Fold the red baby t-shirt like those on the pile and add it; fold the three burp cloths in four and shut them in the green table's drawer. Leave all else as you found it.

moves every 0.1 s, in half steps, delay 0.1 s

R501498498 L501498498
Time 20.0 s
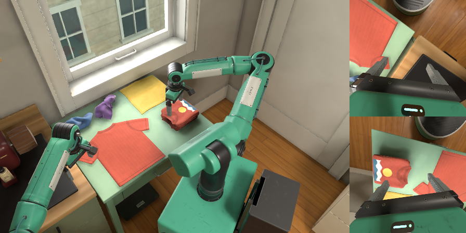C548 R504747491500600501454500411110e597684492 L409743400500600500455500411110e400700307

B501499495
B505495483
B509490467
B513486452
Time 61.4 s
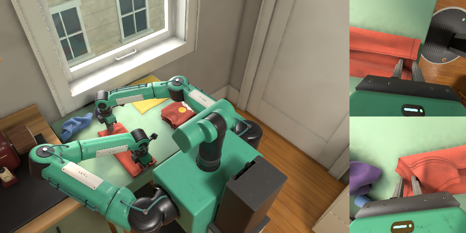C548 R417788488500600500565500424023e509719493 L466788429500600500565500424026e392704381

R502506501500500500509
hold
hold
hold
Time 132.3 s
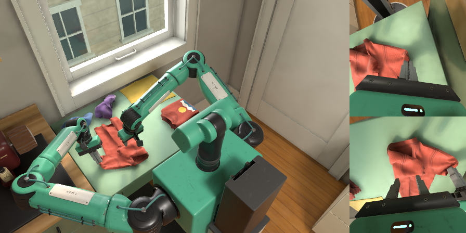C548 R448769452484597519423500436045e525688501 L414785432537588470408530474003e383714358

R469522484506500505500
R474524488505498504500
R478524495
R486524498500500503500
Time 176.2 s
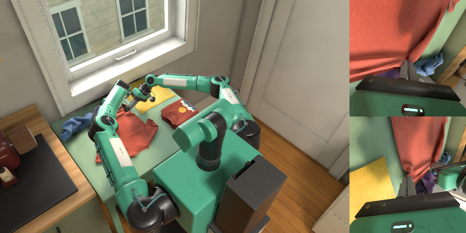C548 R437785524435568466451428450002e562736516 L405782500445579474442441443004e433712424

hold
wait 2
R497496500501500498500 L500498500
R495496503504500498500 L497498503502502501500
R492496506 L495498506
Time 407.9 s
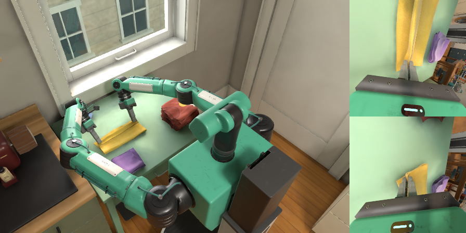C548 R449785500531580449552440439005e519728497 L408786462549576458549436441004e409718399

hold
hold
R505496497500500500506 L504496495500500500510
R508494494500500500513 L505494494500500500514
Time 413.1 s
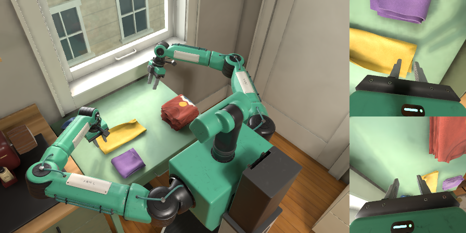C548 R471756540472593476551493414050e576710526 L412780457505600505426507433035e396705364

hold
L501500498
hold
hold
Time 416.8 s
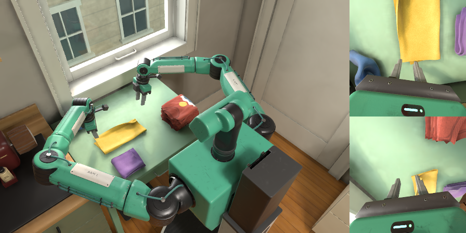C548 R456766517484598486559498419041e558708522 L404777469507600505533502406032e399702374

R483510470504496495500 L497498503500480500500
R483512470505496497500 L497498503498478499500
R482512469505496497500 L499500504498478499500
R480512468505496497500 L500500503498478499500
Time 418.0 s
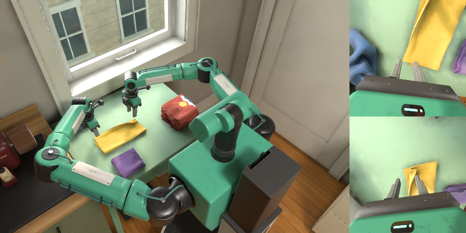C548 R446772502492599494565500424041e543708515 L402777471507600506565500424032e400701376

R503500497 L501500498498500499496
R506510492501500498500 L503514500494500498500
R510522488503500497505 L506528499490500497493
R509528486503500497500 L504534498488500498500
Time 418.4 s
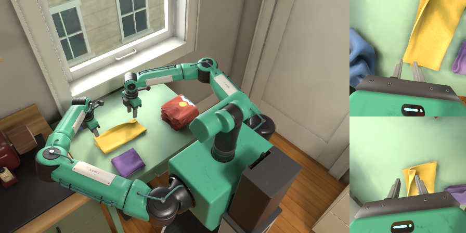C548 R446774501493600494564500424041e543708515 L402780471508600503564497424025e400702378

R508528491503500497500 L504530498491500498500
R505528494 L503524500
R503528497 L501520498
R503530500 L501518498
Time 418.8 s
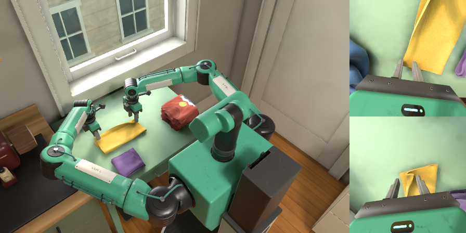C548 R447781500495600496564500424046e542711515 L403786471509600498564492424025e401706382

R503528500 L503516500
R503516500 L503508500
R501504498
hold
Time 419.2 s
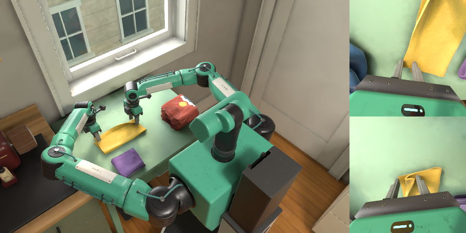C548 R448785500495600496564500424046e542715515 L403788471509600498564492424025e401708382

hold
R502498501500500500491e493494496
R500498503500500500481e493494496 L501504498500500500495
R499498502e493500496 L503504497
R499500502500500500491e493504496 L505506497500500500490
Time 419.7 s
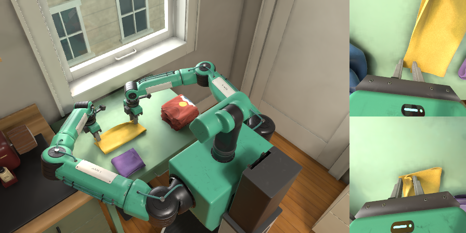C548 R447785500495600496564500424027e541713515 L403788471509600498564492424025e401708382

Re494510498 L505504494
R500498503500500500491 L505504494500500500495
R500498503 L506506492
R499498502500500500494 L506506492500500500494
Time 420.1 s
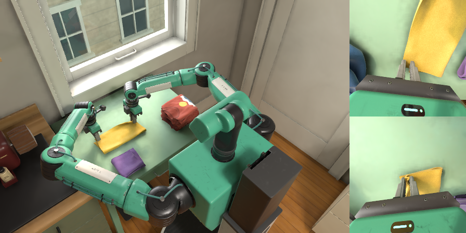C548 R447786500495600496564500424012e541714514 L403788470509600498564492424012e401707382

R499498502500500500494 L506506492500500500494
R500498503500500500495 L506506492
R500498503500500500495
R500498500500500500495
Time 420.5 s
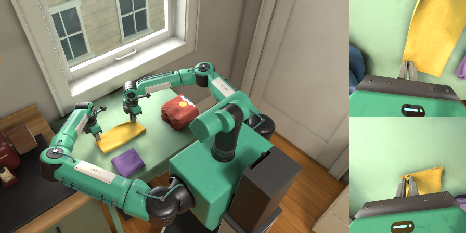C548 R446786501495600495564500423010e540714514 L404788470509600498564492424006e400707381

R501498498
hold
hold
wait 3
R501494498 L504498495
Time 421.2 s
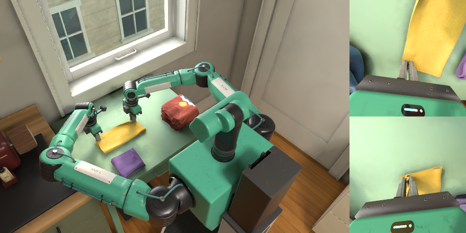C548 R446786501495600495564500423009e540714514 L404788470509600498564493424006e400707380

R503490497 L505490494
R507484495 L506480492500500503490
R509478492 L508472491503500505500
R513470487 L510464485508500506500
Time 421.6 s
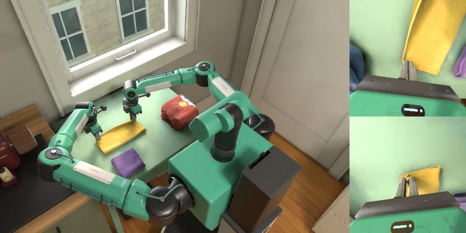C548 R447783501495600495564500423009e541714514 L405786469508600498565493424003e400706379

R514468483 L511462483509500508500
R510478488 L507474488506500505500e498478483
R505494497e498494499 Le502494501
hold
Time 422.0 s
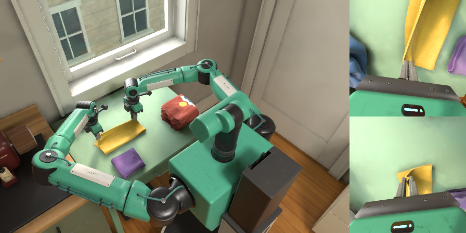C548 R449778498495600496564500424009e543711515 L406780466504600504565500424003e399701373

hold
hold
R514478486503500503500 L515468482503500503500
R524460471505500504500 L524442465505500504500
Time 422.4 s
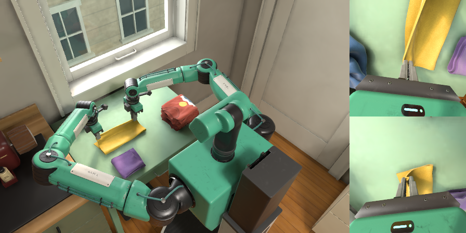C548 R449778498495600496564500423009e543710515 L407779466504600503565500424003e399701374

R531454463505500504500 L530436458505500504500
R529464465503500503500 L530448458503500505500
R528476469503500503500 L529464462503500505500
R527486468505500504500e515482504 L529478462505500504500e498484465
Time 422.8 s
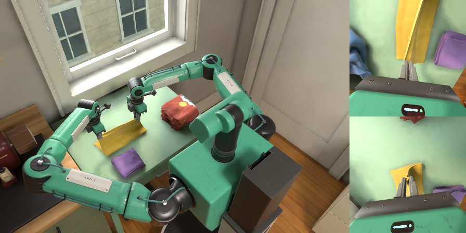C548 R455770491492600499564505423009e548705517 L413767457501600507565505424003e398695363

R529494465506500505500 L532492459506500505500e498488465
R533500460508498506500 L536502454506500505500
R533508460508498506500 L537508453508500506500
R532512462508500506500 L536512454509500508500
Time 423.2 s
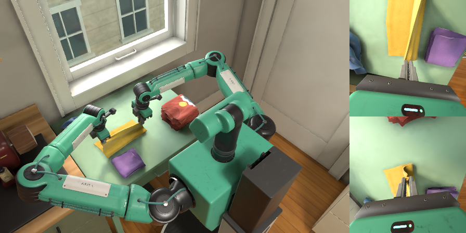C548 R461769483487599504564512424009e551701518 L420766448497599512564511424003e397692354

R526510472506500505500 L528510466505500507500
R518506481 L519506477502500504500
R505500497494500495500 L505502497497500497500
R494496510486500488500 L493496512491500492500
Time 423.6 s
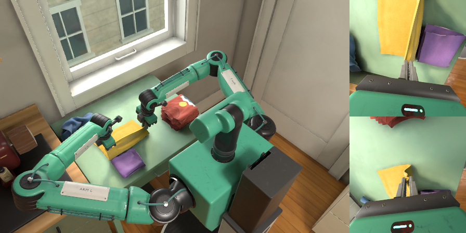C548 R465771477485599507564515425009e553701519 L425768442494599516564516425003e396693348

R487494515483500486500 L485494518488500490500
R487494515485500487500 L486494517488500490500
R490494515485500487500 L487494518489500491500
R490494515485500487500e481508492 L487494518491500492500e503498534
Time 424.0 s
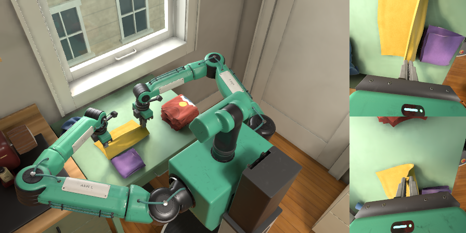C548 R462770481495600495565500424009e551704518 L421768445501600507565505424003e396694352

R486500517486500488500 L486500520491500492500e505498535
R485504518486500488500 L483506520491500492500
R483508520486500488500 L482508521492500494500
R482508521485500487500 L482510524492500494500
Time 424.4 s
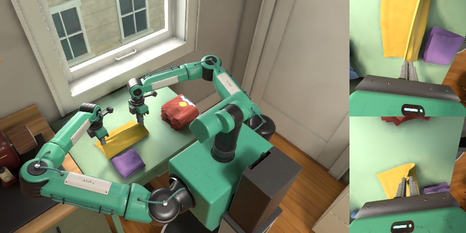C548 R459771484504599484564485424010e547706517 L417769450508600500565495424003e397694359

R478516529480500483500 L476518529490500494500
R472524534477500481500 L471528535488500493500
R473528532477500481500 L472534534491500492500
R477526528480500483500 L476534529494500495500
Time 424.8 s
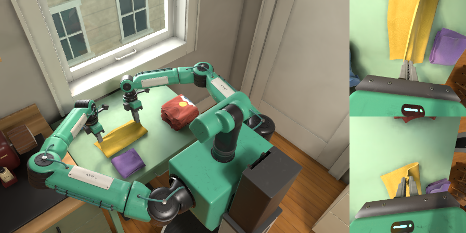C548 R453775491517593468560465429010e538713513 L412774457513599492564485425003e398697368

R481526523483500486500 L481534523495500496500
R485528518485500487500 L483536520495500496500
R487530515485502490500 L486540517497500497500
R490530512486502491500 L491538514498500499500
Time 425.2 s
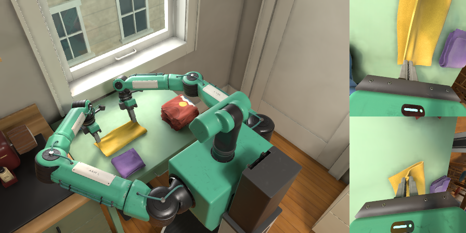C548 R449782496527586456555449434009e526721505 L407782462517598488563480425003e399703377

R498518506 L498522506
L500506500
hold
hold
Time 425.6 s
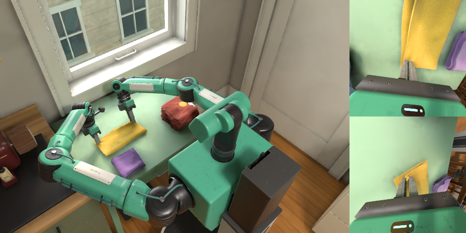C548 R448785497529583452553444436009e521726499 L406786463517598488563480425003e400706379

hold
hold
R505496497500500500510 L503498500498500499510
R508492494500500500513 L502498501498500499513
R509492492 L502496501
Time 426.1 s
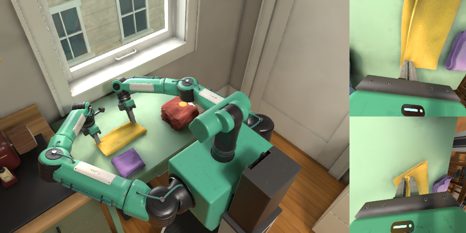C548 R448785497529583452553444436011e521726499 L406786463518598488563480425003e400707380

R508492494 L502492501500502503500
R502496501508500506500e503488505 L502484501505502504500e503484503
R494500510514500512500e508482509 L502478501508502506504e498484493
R491500514517500514500 L502470501511504509500e497482485
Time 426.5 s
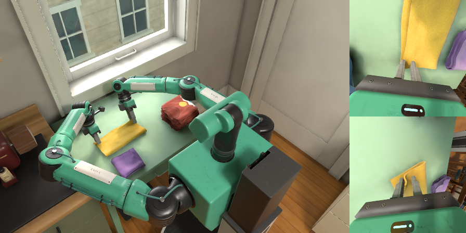C548 R448784496528584454554446435022e523724502 L405785464517598489563480425016e400705380

R489502517518500515500 L503470500512508510505e495486481
R486502520519500518500 L504476495514518509500e495486478
R485500518519500518500 L506484492512526507503e495492481
R489498517517500514500 L508490491507528504500
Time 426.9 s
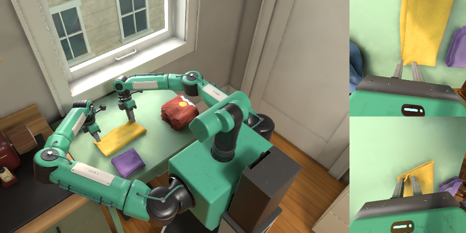C548 R446785500519591464559460430022e527720505 L405780464510599495560490421025e399701375

R491500514514500512500 L508494494506526502500
R493500512511500509500 L508496494506524502500
R494500510511500509500 L508496491504524501500
R495498509511500509500 L508496491503524503500
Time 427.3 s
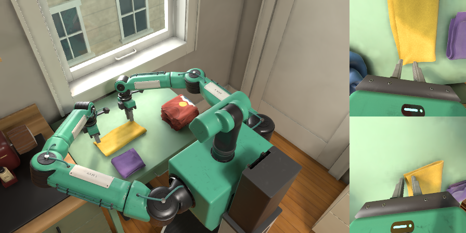C548 R443785503510596475562474426022e529718507 L407779462507600500543497410028e398701371

R496498507508500506500 L507498495503522503503
R498498509506500505500 L505498497503520503500
R498498506505500507500 L507498495503518500500
R501494506505500507500 L507498495503520500500
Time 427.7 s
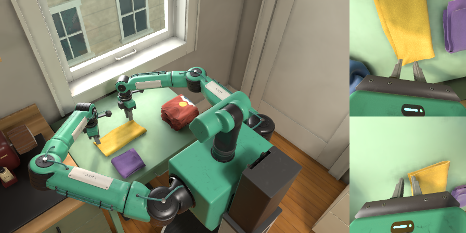C548 R441785506504598482564483425022e531717508 L408779461506600502525500403031e397701369

R503490505503500505503 L507498495503520500500
R505486504502502504500 L507498495503520503500
R505486504503502503500 L507498495503520503500
R505482504502500504500 L507498495502520501500
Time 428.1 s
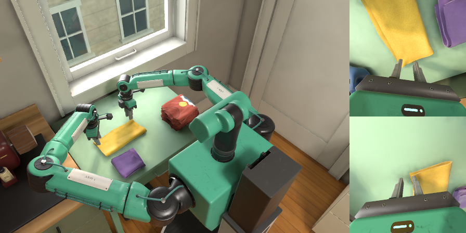C548 R441784507500599485564488424025e533716509 L409779460506600503510502401031e397702367

R506476505 L505498494503520500503
R506472508500500503500 L505498494503520500500
R508474506502500504504 L507498495502520501500e500500500
R510476506501500506500 L505498497502520501500e500500500
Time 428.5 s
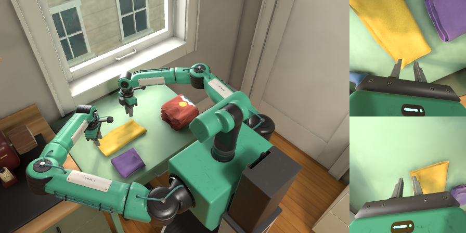C548 R441780508498599486564490424025e535714511 L409779459506600504495504400034e397702366

R510478506499500504500 L505498497504520501500
R508478506499500504500 L504500495503518500500
R509478505e507490504 L505500494502520501500
R510482506500500503500e507488504 L507500495502520501500
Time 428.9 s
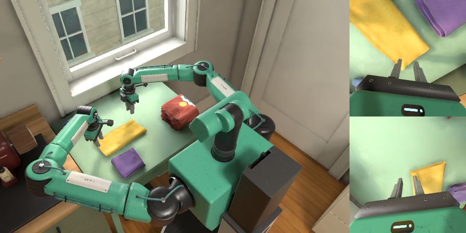C548 R443775510495599486564492424029e539711513 L410779458506600505480506402034e396703364

R509486505501500506500 L505498497502520501500
R509486505 L505498497503520500500
R512486505499500504500 L505498497503520500500
R512488505499500504500 L504500495503518503500e500498500
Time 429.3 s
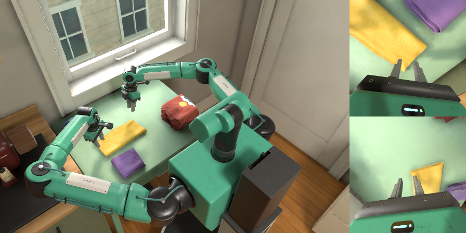C548 R444772511492599486565494424029e542709515 L411779457506600506465508407034e396703363

R512488505 L504500495503518503500
R512488505500502503500 L505500497502520501500
R512488505501500506500 L505500497501520498503
R513490506501500506500 L504500498503520500500
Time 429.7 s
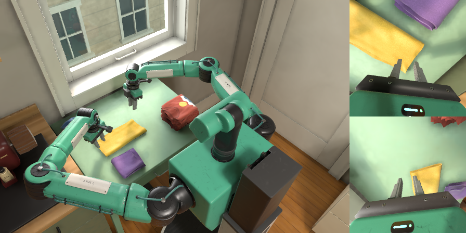C548 R446770512490598486564496423029e545708516 L411779456506600507452509413034e396703362

R515490504499500504500 L503500497502518501500
R514490502499500504500 L504500495502520501500
R515490504499500504500 L505500497502520501500
R515492504499500504500 L505502497502518501500
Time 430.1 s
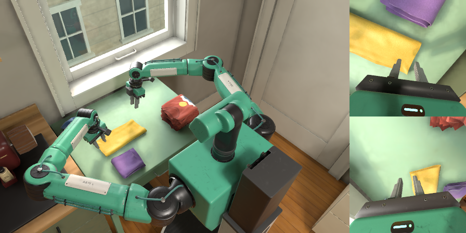C548 R449768513486598486564498424029e550708518 L412780456507600507439510421037e396704361

R515492504499500504500 L504502498502518501500
R515494504499500504500 L503502497501520498500
R516494503499500504500 L503502497501518498500
L503500497500510500500
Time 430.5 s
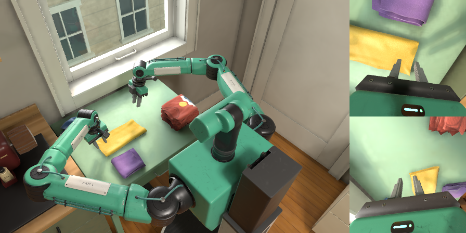C548 R451766514483597485564500424029e554708520 L412781455508599507428511431037e395705361

hold
R501498498 L503498500
hold
hold
hold
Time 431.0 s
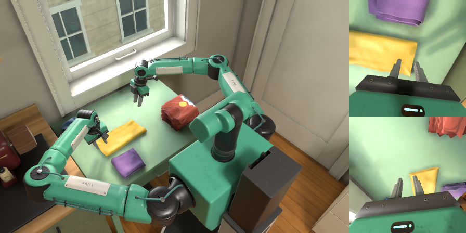C548 R453766515482597485564500423029e556708521 L413781455508599506425511434037e395706361

L500508497
L498518499502500501497
L497524497
L497524497501498498497e501506506
L497524497e501508508
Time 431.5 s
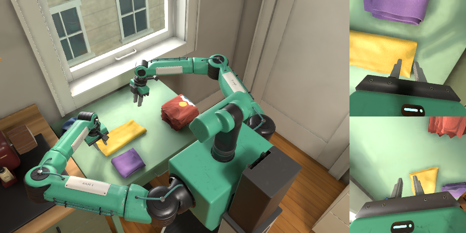C548 R453766515482597485564500423029e556708521 L412784455508599507425511434034e395707361

L498520499500498500500
L501512498
L501504498
hold
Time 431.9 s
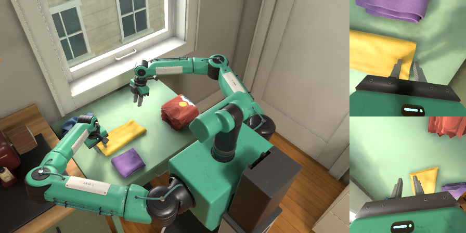C548 R453766515482597485564500423029e556708521 L411789455509599507426512433033e395708361

hold
L503504500500500500495
L504502501501500498490
L506502502503500500500
L506504502503500500495
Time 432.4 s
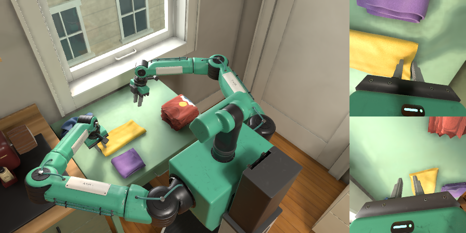C548 R453766515482597485564500423029e556708521 L412788455510599508427513433024e395709361

L507502504503500497500
L506504502500500497494
L506504502501500498500
L506504502501500498493
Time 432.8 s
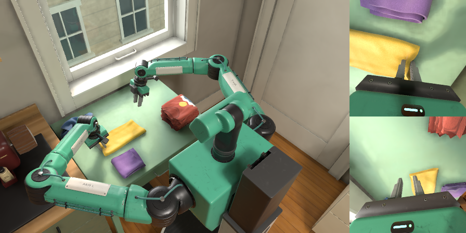C548 R453766514482597485564500423029e556708521 L412788456511599510427515434014e395709361

L506504502503500497493
L506502502501500498495
L506502499501500498495
L506504499500500500495
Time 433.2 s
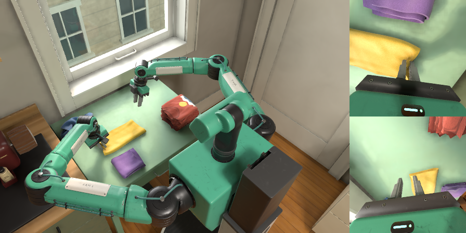C548 R453766514482597485564500423029e556708521 L413788457513598512427517434010e395710361

hold
hold
hold
R516494518499500502503 L504496498
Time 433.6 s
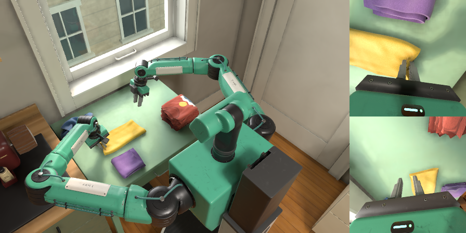C548 R453766515482597485564500423029e556708521 L413788457513598512427517434009e395710361

R529488537497500503500e526500509 L504486498
R535484545496500505500e531498510 L507470504494500508500
R537484544 L514456509488500514500
R537486544497500503500 L520448514482500519500
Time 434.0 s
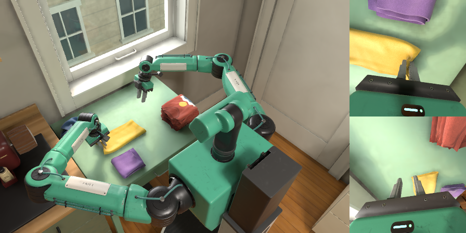C548 R457764521480597483564500424032e561707522 L414786457511599510427515433009e395708361

R535486542497500503503 L523448516478500523500
R534486544497500503500 L525454520480500525500
R535486545497500503500 L526460522482500522500
R535484542497500503500e525500505 L528464523485500518500
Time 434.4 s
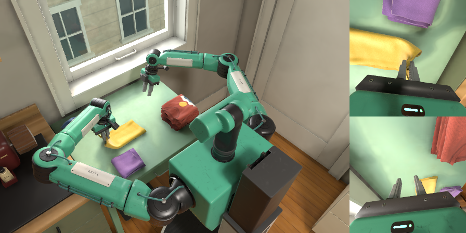C548 R465761532478596481565500424035e569708524 L419774462493600495426491433009e399699374

R534484541497500503500e520496504 L529468524486500517500
R532484543497500503500 L532474524486500517500
R534486544497500503503 L534482525485500518500
R534486541497500503500 L537488531485500518500
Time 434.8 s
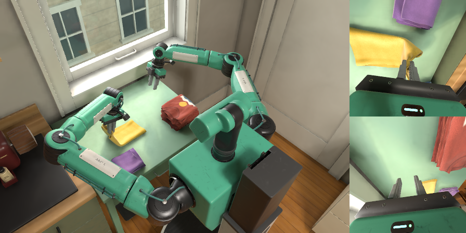C548 R473758542475595479565500424035e575708525 L425768467481597483429474435009e406693388

R534486541497500503503 L541494535483502520500e559486586
R534486541497500503500 L543496536482502521500e566492589
R532484543499500504500 L543498539484500523500
R532484543499500504500 L545508537484500523500
